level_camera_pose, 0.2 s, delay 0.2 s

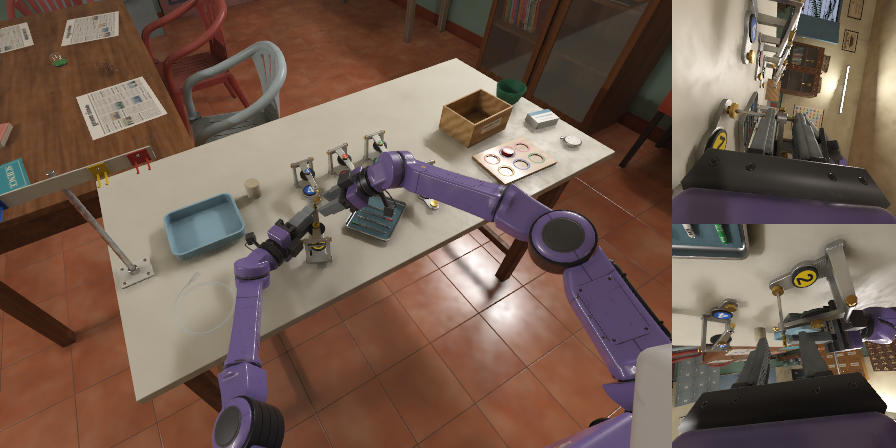R -49 665 622, -75 65 16, -20 1 -98, 41. L -97 702 614, 59 -1 81, -1 -100 -1, 26. Camera 786, -3 77 64, 100 4 0
R488666405425565516480501402041 L476675403559499581499400499026

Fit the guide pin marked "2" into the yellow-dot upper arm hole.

R503654395425564516481501402050 L471675399559499581500400498043
